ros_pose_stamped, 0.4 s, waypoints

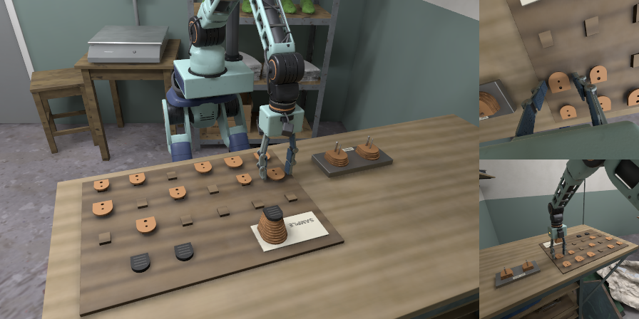R 598 37 859, 0 0 -100, 0 -100 0, 64. Base. Camera 1287 -323 1407, -78 29 -56, 33 94 2
pose: {position: {x: 0.5984, y: 0.0372, z: 0.8589}, orientation: {x: -1.000, y: -0.002, z: -0.002, w: 0.002}}
gripper: {position: 0.0635}
base: {forward: 0.0000, left: 0.0000, turn_left: 0.000}

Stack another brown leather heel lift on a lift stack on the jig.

pose: {position: {x: 0.5984, y: 0.0372, z: 0.8579}, orientation: {x: -1.000, y: -0.002, z: -0.002, w: 0.002}}
gripper: {position: 0.0405}
